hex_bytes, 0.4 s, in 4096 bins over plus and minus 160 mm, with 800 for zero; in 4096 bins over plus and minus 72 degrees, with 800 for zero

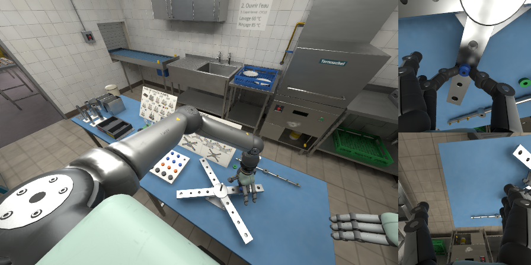R 451 452 51, 0 100 0, -86 0 50, 126, tips 0 -75 145, 23 74 147, 0 74 147, -23 74 147. L 230 707 316, 5 99 -11, -27 12 96, 14, tips 0 16 142, 23 -78 145, 0 -16 146, -23 -78 145. Base. Head 30 43. Camera 788, 0 69 73, 100 0 0

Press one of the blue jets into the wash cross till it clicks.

7F77FF8038008008000008008008008008008008008008008008008007FB7FE7EF800800800FEC80082D81D8008008008007CA82F800800800800800800800800
